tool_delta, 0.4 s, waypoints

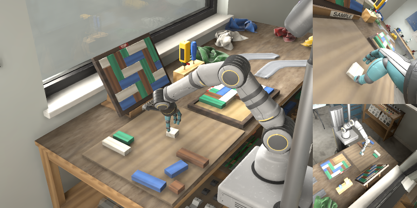R 36 905 1310, 0 100 0, 49 0 87, 52, tips 13 7 104, 17 72 106, 3 71 105. Base. Camera 959, -2 52 85, 100 3 0

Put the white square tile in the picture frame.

R498499524499500501491t500507501i500495500m501495500 B500500500
